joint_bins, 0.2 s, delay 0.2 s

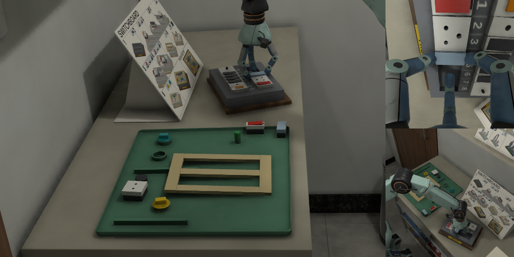R joints 48 40 82 8 51 -41, 382 -436 64, 2 -2 -100, 98 -19 2, 41, tips 0 -32 146, 28 18 146, -18 10 143. Torso joints 267. Base. Camera 293 1327 770, 15 -88 -45, -99 -12 -9

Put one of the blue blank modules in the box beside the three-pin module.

128 128 128 128 128 128 90 128 124 128 131 130 128 125 130 128 128 128 128 128
